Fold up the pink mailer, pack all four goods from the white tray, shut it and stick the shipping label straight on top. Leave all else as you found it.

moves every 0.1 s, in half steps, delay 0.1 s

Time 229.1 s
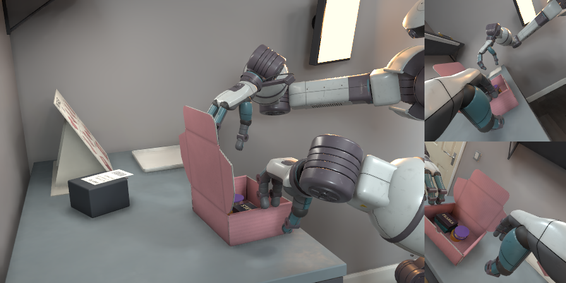C513 R506570547480597486426476438069t521513654i530602654m506602655e554563679 L529590472483589543532546417049t522477653i530407655m506407655e645598423

R472490495493442511500
R473490493493442511500
R473492491493442511500
R473490489493442511500 Li500510498
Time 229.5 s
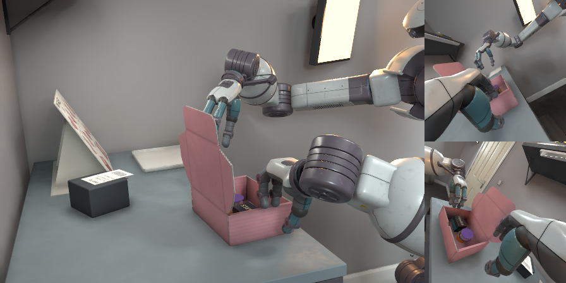C513 R501567546480594473461468414069t521513654i530602654m506602655e557566683 L529590472483589543532546417049t522477653i530407655m506407655e645598424

R473490489493442511500
R473492489493442511500
R473492489495440512500
R473492489495440512500
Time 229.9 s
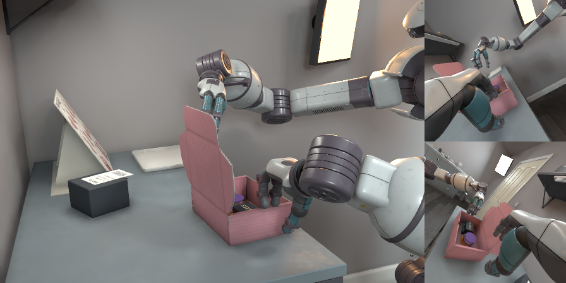C513 R497564544486591461504461408068t521513654i530602654m506602655e554571676 L529590472483589543532546417049t522477653i530407654m506407654e645598424

R473492487495442512500
R471494487497442512500e469478408
R469494485499442514500e468460398
R463496484499442514500e471448386
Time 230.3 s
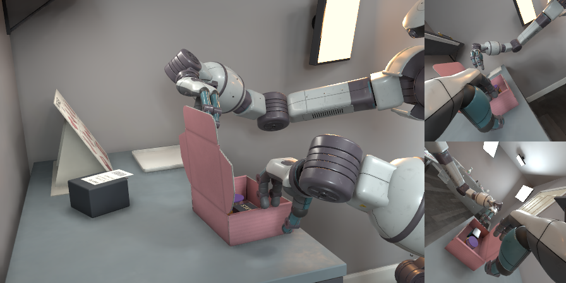C513 R492561542496588453546459421068t521513654i530602654m506602655e548571658 L529590472483589543532546417049t522477653i530407654m506407654e645598423

R458500482500446516500
R452504479500450518500
R460506460502458520500
R474508435502466518500
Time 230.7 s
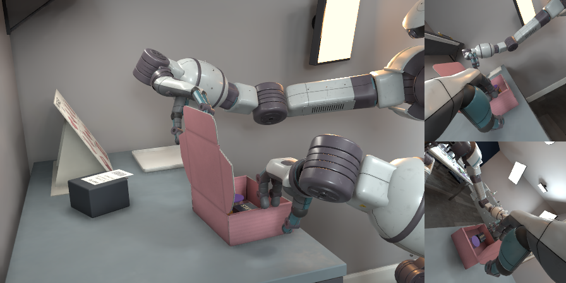C513 R485560540504586450574464444068t521513654i530602654m506602655e543559633 L529590472483589543532546417049t522477653i530407654m506407654e645598423

R496506425505480513500
R511504431505492507500
R512504457 Li500510499
R504502482
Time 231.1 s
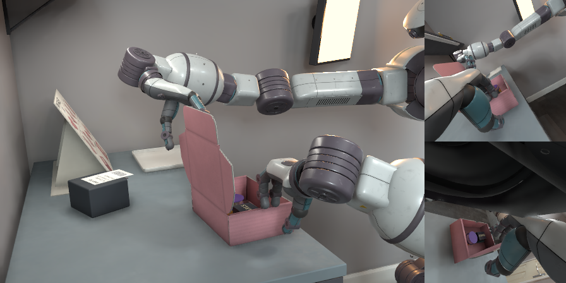C513 R482561526506587451588472462068t521513654i530602654m506602655e544548611 L529591472483589543532546417050t522477653i530406654m506406654e645598423

hold
R498502498
Ri499499501m500499500
R503500494500510496500t500501500
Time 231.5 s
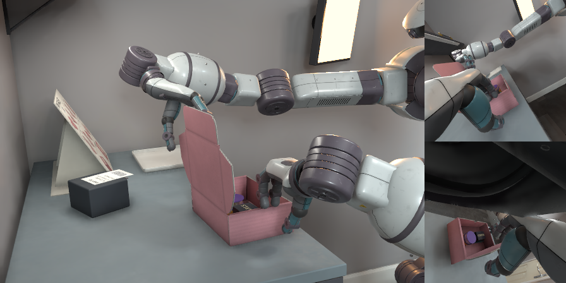C513 R483561524506587451588473461068t521513654i530602654m506602655e544548610 L529591472483589543532546417050t522477653i530407655m506407654e645598424

R507496489501520488500t501504499i500496500m500498499e496526540
R507496491502526484500t500501500i500499500m500500499e495528548
R505496492502530484500 Li500511499
R505496494500530484500t500499500m500501500
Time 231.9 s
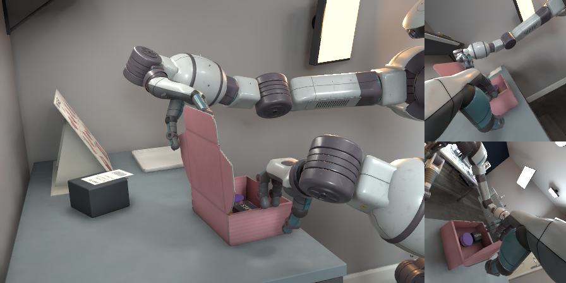C513 R484560522505587452581468451064t521516653i530600655m506600654e543552616 L529591472483589543532546417050t522477653i530407655m506407654e645598423

R506498497500530482500
R508500499500530482500
R512500499500530482500
R515498495500530484500m500500501 Lm499500500
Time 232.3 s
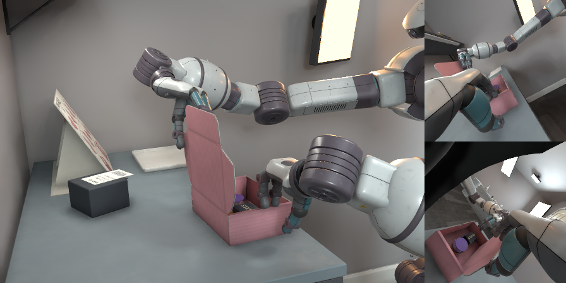C513 R486559522505588452564460434066t521514653i530601655m506601654e543560627 L529590472483589543532546417050t522477653i530407655m506407655e645598424

R519498492500530484500
R522498482500526484500
R525500472499522486500t505502500e505516531
R526502462499514492500t506503500
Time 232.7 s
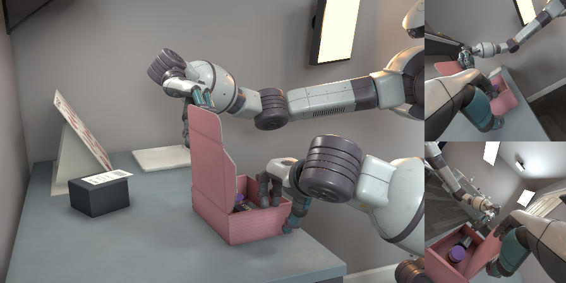C513 R490558521505588452544455422067t518513653i530601655m506600655e544566637 L529590472483589543532546417049t522477653i530408655m505407654e645598423

R522504460t505505501m499502500 Lm501499500
R513508467t504506501 Lm501499501
Rt503507501 Li501509499
R499506492t503504501 Li501508499
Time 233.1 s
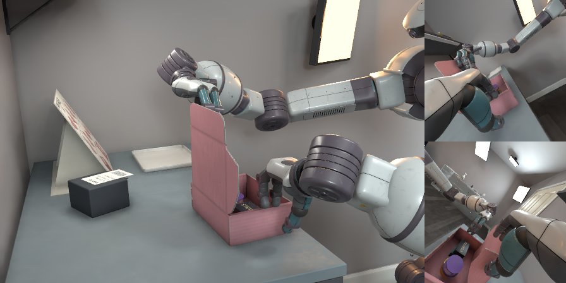C513 R495557514505587452537454420069t522512653i530601655m506601655e544567638 L529590472483589543532546417049t522477653i530408655m506407654e645598423

Rt500504500i500498500m500498500
R498506496t499506499i500496499m500497499 Lm500498501
R488506519500498500500
R475504552500494502500 Li500507499
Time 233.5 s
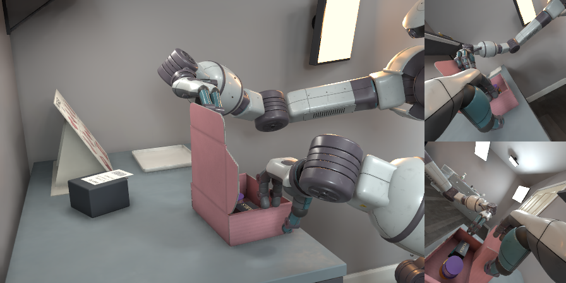C513 R495557514505587451537453420067t522513654i530599655m505600655e544567638 L529590472483589543532546417048t522477653i530408655m506408654e645598423

R482494577t500506500i500497500m500497500e503498545
R507478585t500505500e507498567 Li500508498
R516476564t500505500i500496500m500496500e506496557
Rt500499500i500500501m500500501 Lm499499500
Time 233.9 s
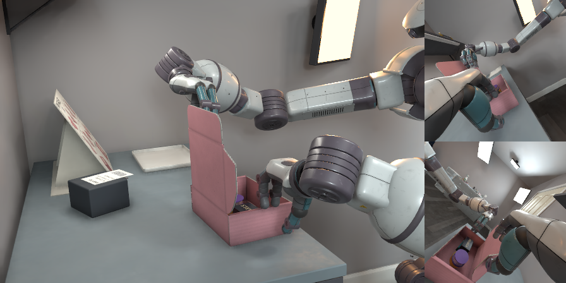C513 R494555528505587451539453421056t522520653i530595654m506597654e545567647 L529590472483589543532546417050t522477653i530407655m506407655e645598423

R498504500t500502500i500497500m500497500 Li500508499
Rt500503500i500496500m500496500
Ri500495500m500495500
Rt500504500i500496500m500495500
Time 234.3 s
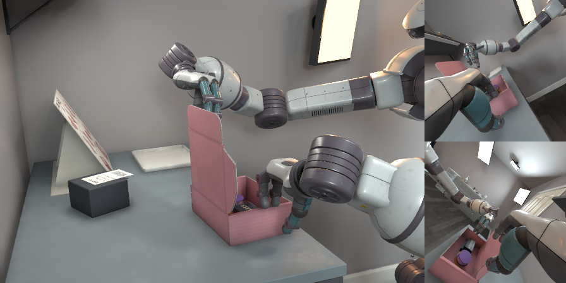C513 R495554531505587451539454421051t522522653i530592654m506594654e546567650 L529591472483589543532546417050t522477653i530406654m506406654e645598423

Rt499503500i500497500m500496500 L498502500500500500500i500510499m500499501
Rt499503500m500496500
Rt499500500m501500500 Li500505500
Rt501512498i500492498m500496499 Li500494501
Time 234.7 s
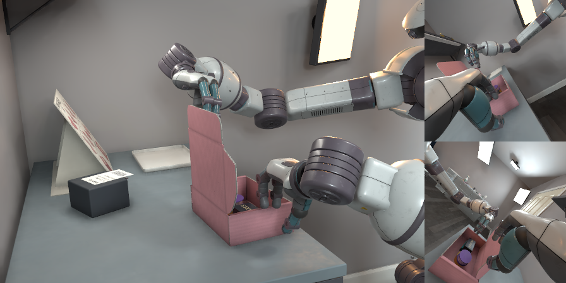C513 R495554531505587452539454421042t521526653i530588654m506588654e546567650 L529591472483588544532547418046t522477653i530415653m506406655e645598424

Rt502524495i500484497m500492498 Li500492501m500501500
R498496518500504496500t502525494i500484496m500491498 L500506502496500498500
R497486552503512488500t499494502i500506502m500502501 L500512504494500497500
R486482579504522478500t499483504i500513503 L499516508492500497500i500497500
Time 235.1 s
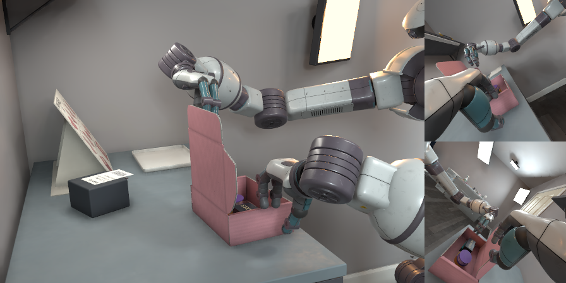C513 R495554533506587452538453420012t523546649i530574652m506582653e546567651 L529591472483589543532546417049t522477653i530409654m506405655e645598423

R463490583507532469500e514490562 L499516508
R447504565508538463500e509486547 Li500496501m501502501
R442512536508540461500e507486531 Lm501502501
R447522511510540461500 Li500495501m501503501
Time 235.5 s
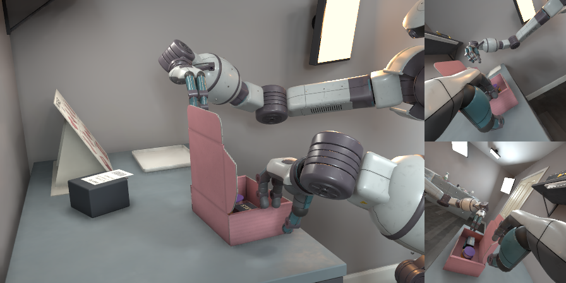C513 R489551549514588454510452413037t522530653i530587655m506587654e549565663 L530591472483590541532544416049t522477653i530410654m505405654e645597423

R452522493510540461500 Li500495501
R453524483510542461500 Li500494501
R454526479510542461500 Lm501504501
R456526477508542463500 Lm501505500
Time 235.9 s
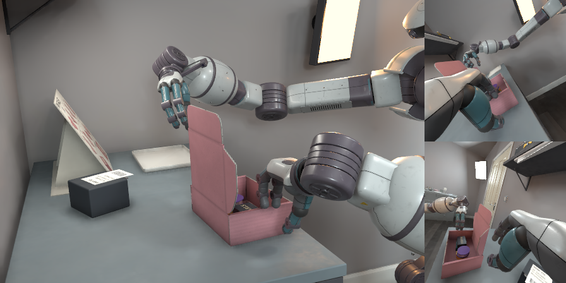C513 R480555549525585454475460412038t522529653i530587655m506587654e548563664 L530591472483589541532545417049t522477653i530409654m506405654e645597423

R460528474508542463500e497484494 Li500493500
R471530467510542463500e495480491 Lm501506500
R489532453510540463500e495478491 Li500492500
R504536442510538465500 Lm501506500
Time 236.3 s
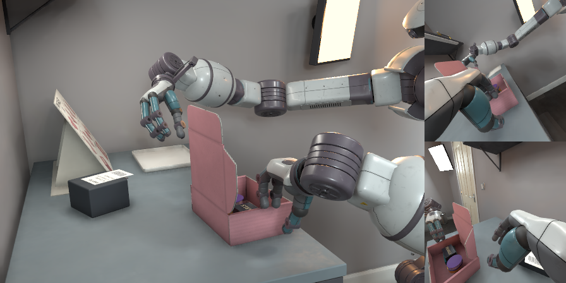C513 R472560543536579450436482425038t522529653i530587655m506587654e548560662 L529591472483589541532545417049t522477653i530409654m506405654e645597423

R514532441507534471500 Li499491501
R515524453504524478500 Lm500507500
R508514479503512490500 L500518504496502496500
Li500491501m500508500
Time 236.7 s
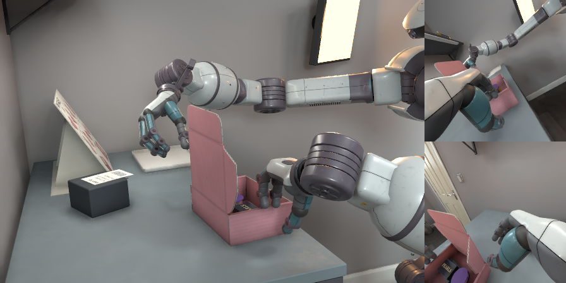C513 R474566533541573446420501440038t522529653i530587655m506587654e547557659 L529591472483589541532545417050t522477653i530409654m506405654e645598423

L497516506m501509500
Li500491501
R505500492 Li500490502m501509500
R518502484498502504500 Li500492501
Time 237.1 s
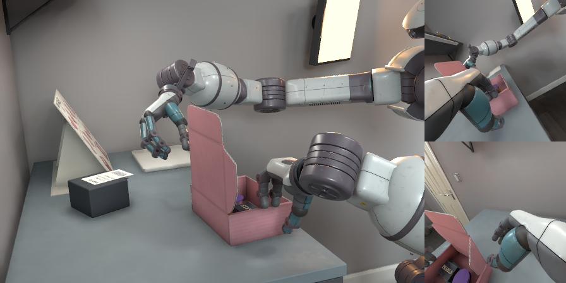C513 R474567531541573445418503443038t522529653i530587655m506587654e547557660 L530590472483589542531545416050t522477653i529407654m505405655e645597423

R527502477497506506500 Lm501509499
R530504479500512504500
R532502479500518502500
R530502479500526502500e507474529 Li501491501m501509499
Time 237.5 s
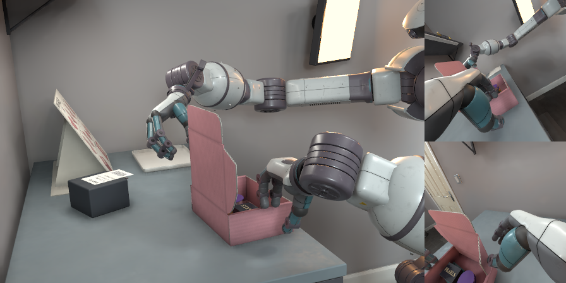C513 R479567527536573442415501447038t521529653i530587655m506587654e548557663 L529590472483589542531545416050t522477653i530408655m506406655e645597423

R527500475498524502500e504472519 Lm501510498
R520502466498514500500e500482500
R512506461
R508512461
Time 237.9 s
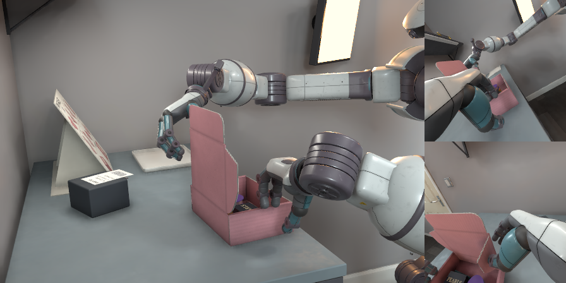C513 R485567522526573437408499461038t520529653i530587655m506587654e548552666 L529590472483589542532545416049t522477653i530408655m506406655e645597423

R505514468
R502512482t503499500
hold
Li500490500
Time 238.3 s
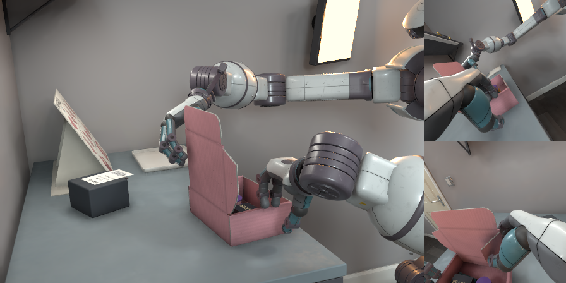C513 R486568516527573437408500461038t521529653i530587655m506587654e547553662 L529590472483589542532545416050t522477653i530407655m506406655e645597423

hold
R498502498500502502500t501500500i500496500m500497500 Lm501510498
R502502500497502506500t500500501i500495500m500495500
R506504503497500510500i500494500
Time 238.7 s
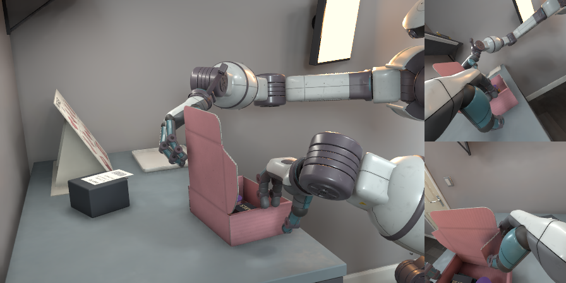C513 R487569516525573437408498461037t521528653i530585655m506586654e547553662 L529590472483589542531545416050t522477653i530407654m506406655e645597423

R506504503497500510500i500494500m500495500
R506504501495500510500i500494500m500495500 Lm500511498
R508504501495500510500t500500499i500494500m500495500
R508504503495500510500i500500499m500495500
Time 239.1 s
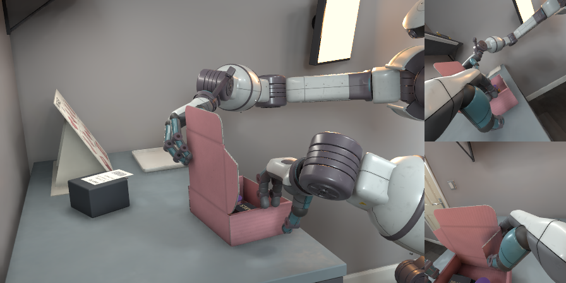C513 R488569517520573434408490461031t521528654i530579655m506579654e548554666 L529590472483589542531545416050t522477653i530407654m506406654e645597423

R506502503495500510500m500495500
R506504503497500510500t501508499i500495498m500499499 Li501490501
R508504501497500510500t502520497i500486497m500496498e506502517
R508504501497500508500t503531492i500480494m500492496
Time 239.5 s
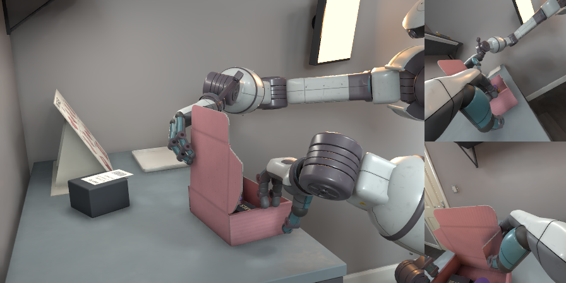C513 R490569517514572432409482462029t521528653i530578654m506577655e549556669 L530590472483589542531545416050t522477653i530407654m506406654e645597423

Rt504530491i500480493m501490496
Rt503523492i499481493m501492497
Rt501515495i499483494m500494498 Lm501512498
Rt501516495i499483494
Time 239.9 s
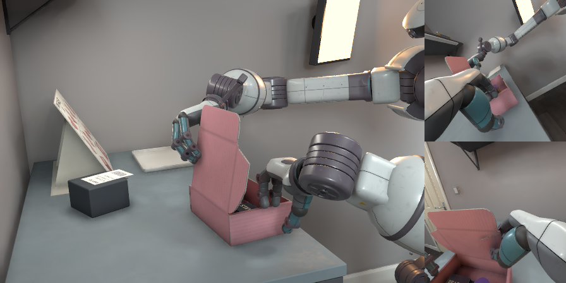C513 R490569518512572431410479462002t522546650i529567652m507569651e550556670 L529590472483589542531545416050t522477653i530407654m506406655e645597423

Rt501515495m500495499 L502504496t500504500i501487501m501508498
Rt502519493i500482492m500494498 L508474483t500507500i501482500m500504498
Rt502516495i500484494m501495499 L508444477493504505500t500508500i501483499m500491500
Rt502519493i500483493m500494498 L506428481485512525500i500499499m499487501
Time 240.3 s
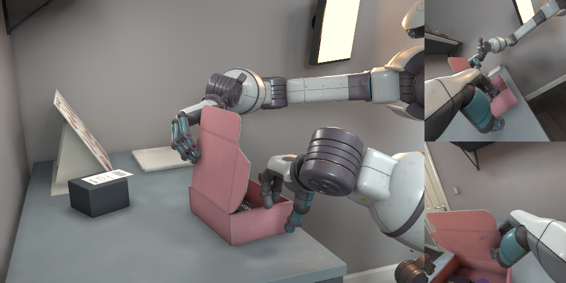C513 R490569518512572431410480462001t522545650i529566653m506568652e550556671 L530587470484590541531544416058t522481653i531393655m506412653e645596423

L503436488480520538500i499507500m499489502
Rt502522492i500480492m500492497 L497444494477524544500i499509500e488480497
L493452493478526542500i499506500
L485456490478528542500m500499500
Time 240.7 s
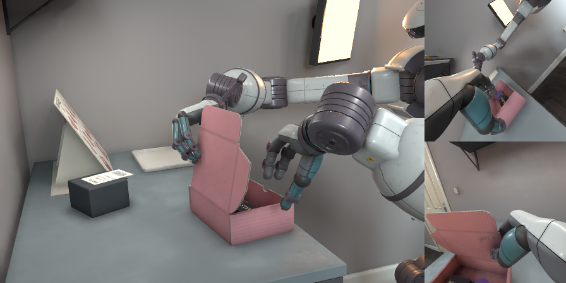C513 R490569518512572431410479462001t520545651i525565653m505567653e550556671 L530574467464588531507536407066t522485653i530397654m505400655e642591422

L473464485476532538500
L456474477475536530500
L445484486476536520500
L440492518481530512500
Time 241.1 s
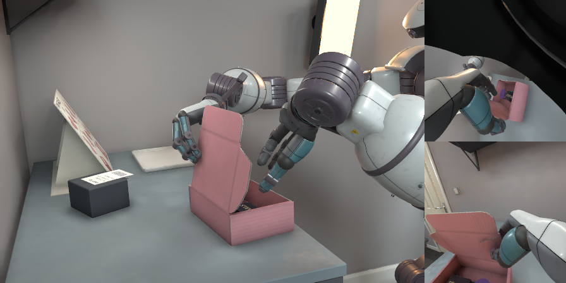C513 R490569518512572431410479462001t520544651i525564653m505566653e550556671 L524567464449582528479520404066t522485653i530399654m505399655e633587424

L445496545487520507500
Ri503481491m501492496 L458500554
L475500544
L492500521
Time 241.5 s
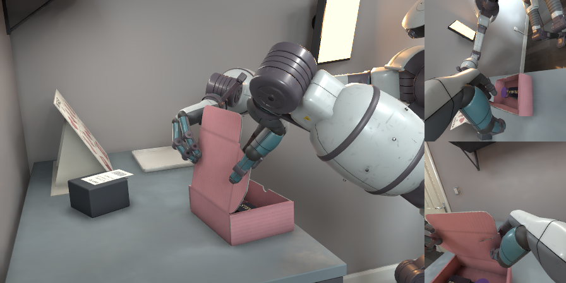C513 R490569518513572431410479462001t522544651i532564654m506566653e550556671 L512565472449581528463509407066t522485653i530399654m505399655e618583432

Rt499524491i494485493 L500500504
hold
hold
Ri499482491m501492495
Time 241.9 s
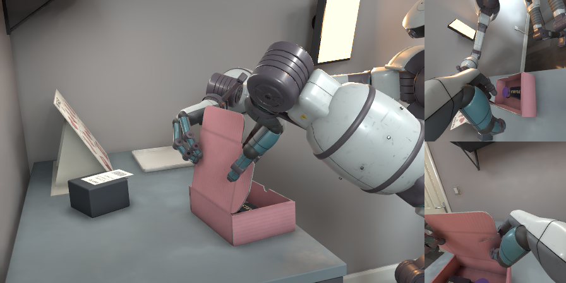C513 R490569517513572431410479462001t521544651i528564654m506566653e550556670 L512565474448581528464509407066t522485653i530399654m505399655e616583433

hold
L500500504e503494494
hold
hold
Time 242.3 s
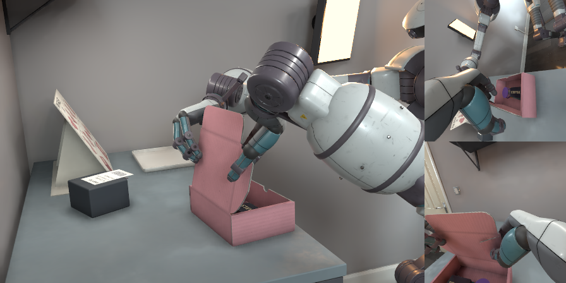C513 R491569517513572431410479462001t520544651i525564653m507566652e550556670 L512565474449581528464509407066t522485653i530399654m505399655e617583432

L498500500500500500500
hold
Rt503523492i503481492m500491496 L500500502500498500500
L501500510504488500500
L502498518510478499500
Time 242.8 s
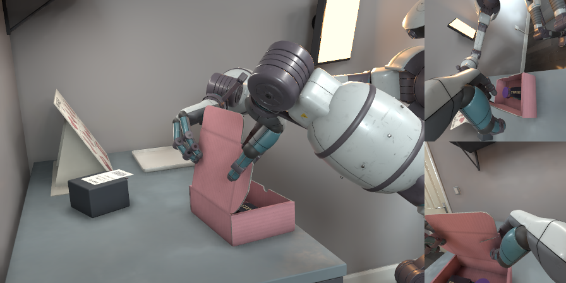C513 R490569517513572431410479462001t520544652i529564654m506566652e550556670 L512565474448581527465509407066t522485653i530399654m505399655e617583432

R498504502500500500500i499483492 L502498518516472498500
L501498512519472494500
L501498508519474492500
L503498508519474492500
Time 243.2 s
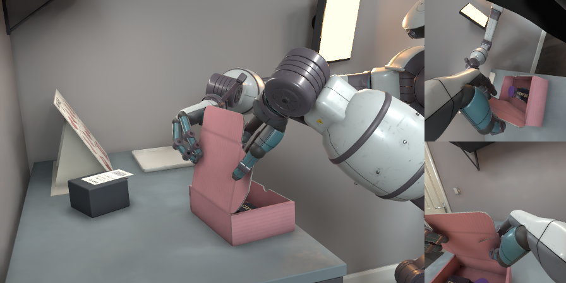C513 R490569518513572431410479462001t522543652i533563654m506565652e550556671 L512564478446580525485521403066t522485653i530399654m505399655e622587430

L507500509519472494500
L509500509519472494500
L507500511521474492500
L507500513521474492500t501499500
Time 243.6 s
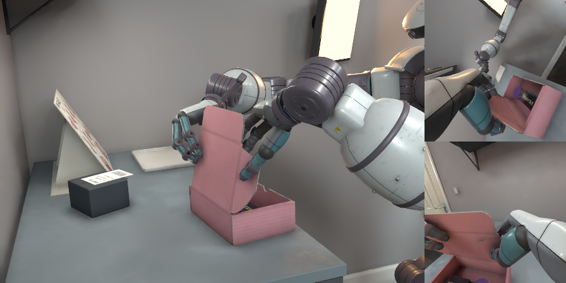C513 R490569518513572431410479462000t522543652i533563654m506565652e550556671 L514564479446580525504532405066t520486653i530399654m506399655e629592428

L504502517521472492500
L504502522519472494500t504497501
R502504498m501491494 L499504532519474494500
L492504539517478496500t506496500m498497500e516512500
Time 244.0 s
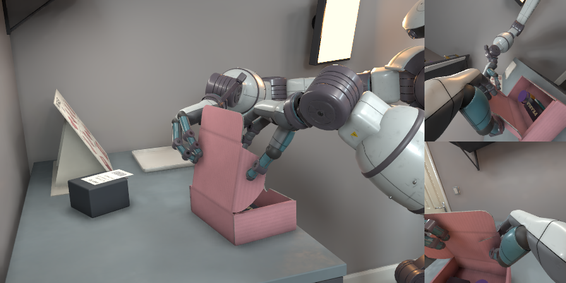C513 R490569518513572431410480462000t522544652i533563654m506565652e550556671 L515564483446580525526545414067t518487653i530399654m507401654e636595426

L486506543508490497500t506495500m499496500
L484506541500500500500t507495500
L487506529498504502500m499496501
Lt504493500m499497501
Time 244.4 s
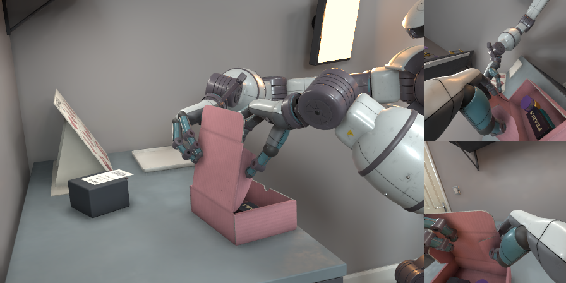C513 R490569518513572431410480462000t522544652i533563654m507565652e550556671 L513564490446580525532548418069t522488653i530399654m506399654e635597427

L498502502t499495500i500502500m500500501
Lt498493500i500504500m501503500
L502500500t497494500
L523486494502496500500t498493500i500504500m500503499
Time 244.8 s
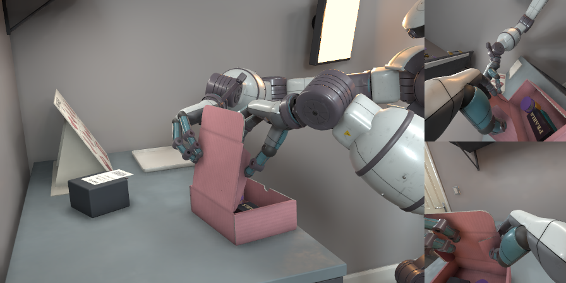C513 R490569518513572431410480462000t523543652i533563654m507565652e550556671 L513565492445580526531548418065t524485653i530402654m506399655e634597428

L547470489504490500500i500503500m500503500
L556446506506478501500t499494500i500503500m500503500
L535456516506480501500t499495500i500503500m500503500
L511480511t500495500i500503500m500503500
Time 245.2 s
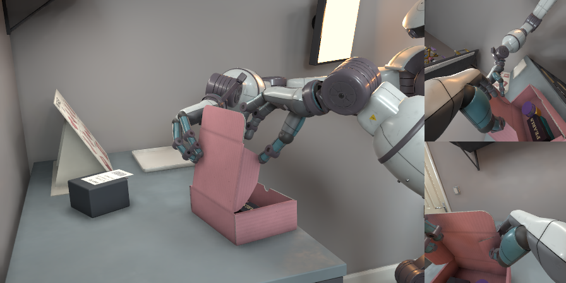C513 R490569517513572431410480462001t523543652i533563654m507565652e550556671 L522557492443579522540550423056t522480653i530405654m506402655e642595423

Rt500520494i495485493 Lt500495499i500504500m500504500
Rt500516495i495487494m500492496 Lt500495499i500504500m500504500
Rt500518494i497485493m500491495 Lt500501500i500499500
Rt502521492i500483491m500490494 Lm500501500
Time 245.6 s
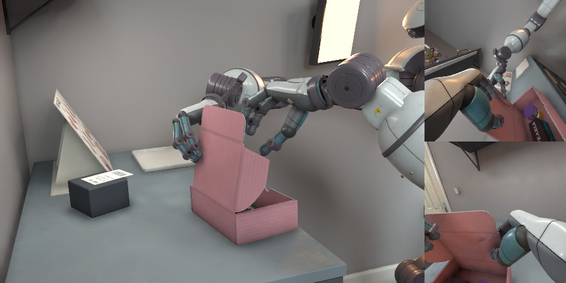C513 R490569517513571431410479462001t521543652i528564654m507566652e550556670 L522556492442579522541551424046t522474653i530410654m506407654e643594423

R498500500500500500500t502523492i500482491
R498500500
hold
hold
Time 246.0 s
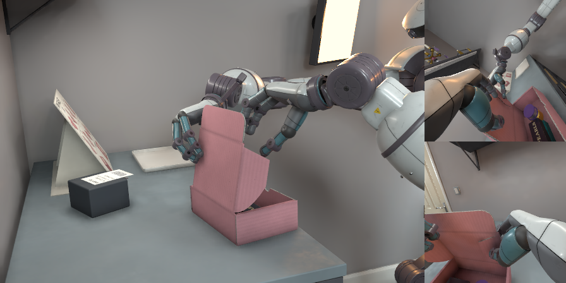C513 R490569517513572431410480462000t523543652i534563653m507565652e550556670 L522556492442579522541551424050t522477653i530407654m506407654e642594423

hold
L502496502500498500500
L505478509504484500500
R500502500 L510458517510470499500
L516446524512464499500
L514448524512462499500
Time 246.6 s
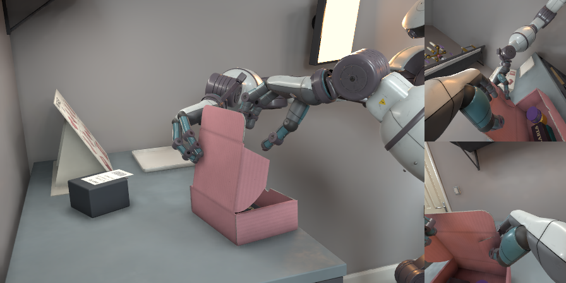C513 R490569517513572431410480462000t523543652i534563653m507565652e550556670 L523551494441578518549553431050t522477653i530407654m506407654e643592422

L502452524512456499500
L489454525514450499500
L481454524516446500500
L480458522516444500500
